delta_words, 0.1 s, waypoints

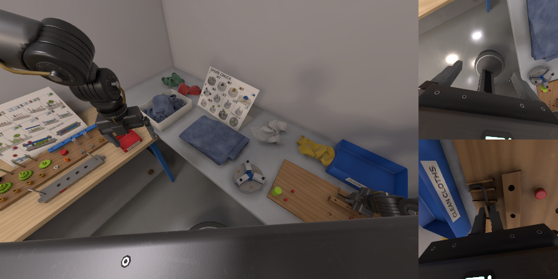R 688 720 175, 24 91 35, -52 42 -74, 12. L -259 391 293, 0 100 0, 96 0 28, 110. Base. Camera 760, 0 80 60, 100 0 0

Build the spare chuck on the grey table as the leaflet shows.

R right 1 down 3 away 1 cw 1 L right 0 tipaway 0 B500500500
